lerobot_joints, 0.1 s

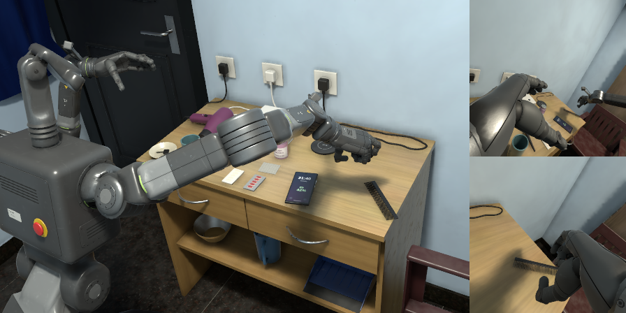R joints -22 124 11 89 69 -49 102, 579 -570 134, 25 -2 -97, 45 -88 13, 30, tips 16 16 107, 16 78 107, 6 43 74, -10 40 66, -22 39 60. L joints 59 23 -3 122 -98 77 -122, 454 71 346, -15 -93 -34, -92 26 -30, 96, tips 15 12 123, 21 -106 124, 4 -106 125, -13 -107 122, -28 -104 102. Torso joints 158. Camera -454 -960 915, 65 51 -56, 54 -83 -12
{"right_j1.pos": -21.8, "right_j2.pos": 124.0, "right_j3.pos": 11.1, "right_j4.pos": 89.3, "right_j5.pos": 69.3, "right_j6.pos": -49.0, "right_j7.pos": 101.9, "right_grip.pos": 31, "right_thumb_x.pos": 15.5, "right_thumb_y.pos": 15.8, "right_thumb_z.pos": 107.4, "right_index_x.pos": 16.0, "right_index_y.pos": 78.1, "right_index_z.pos": 107.2, "right_middle_x.pos": 6.1, "right_middle_y.pos": 43.4, "right_middle_z.pos": 74.5, "right_ring_x.pos": -10.1, "right_ring_y.pos": 40.2, "right_ring_z.pos": 66.2, "right_little_x.pos": -21.5, "right_little_y.pos": 38.9, "right_little_z.pos": 59.9, "left_j1.pos": 59.3, "left_j2.pos": 23.3, "left_j3.pos": -2.7, "left_j4.pos": 121.8, "left_j5.pos": -98.2, "left_j6.pos": 76.7, "left_j7.pos": -122.4, "left_grip.pos": 100, "left_thumb_x.pos": 15.0, "left_thumb_y.pos": 11.9, "left_thumb_z.pos": 123.1, "left_index_x.pos": 21.1, "left_index_y.pos": -105.6, "left_index_z.pos": 124.2, "left_middle_x.pos": 4.0, "left_middle_y.pos": -106.2, "left_middle_z.pos": 125.3, "left_ring_x.pos": -12.6, "left_ring_y.pos": -106.9, "left_ring_z.pos": 121.5, "left_little_x.pos": -28.2, "left_little_y.pos": -104.4, "left_little_z.pos": 102.2, "t1.pos": 157.7}

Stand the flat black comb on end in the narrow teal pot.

{"right_j1.pos": -36.4, "right_j2.pos": 129.3, "right_j3.pos": 15.6, "right_j4.pos": 76.7, "right_j5.pos": 77.8, "right_j6.pos": -44.8, "right_j7.pos": 89.8, "right_grip.pos": 31, "right_thumb_x.pos": 15.6, "right_thumb_y.pos": 15.8, "right_thumb_z.pos": 107.3, "right_index_x.pos": 15.2, "right_index_y.pos": 78.1, "right_index_z.pos": 107.7, "right_middle_x.pos": 6.1, "right_middle_y.pos": 43.4, "right_middle_z.pos": 74.6, "right_ring_x.pos": -10.1, "right_ring_y.pos": 39.8, "right_ring_z.pos": 65.5, "right_little_x.pos": -21.3, "right_little_y.pos": 38.9, "right_little_z.pos": 59.9, "left_j1.pos": 59.3, "left_j2.pos": 23.3, "left_j3.pos": -2.6, "left_j4.pos": 121.8, "left_j5.pos": -98.1, "left_j6.pos": 76.7, "left_j7.pos": -122.4, "left_grip.pos": 100, "left_thumb_x.pos": 15.0, "left_thumb_y.pos": 11.9, "left_thumb_z.pos": 123.1, "left_index_x.pos": 21.1, "left_index_y.pos": -105.6, "left_index_z.pos": 124.3, "left_middle_x.pos": 4.0, "left_middle_y.pos": -106.2, "left_middle_z.pos": 125.3, "left_ring_x.pos": -12.6, "left_ring_y.pos": -106.9, "left_ring_z.pos": 121.5, "left_little_x.pos": -28.2, "left_little_y.pos": -104.4, "left_little_z.pos": 102.2, "t1.pos": 157.7}
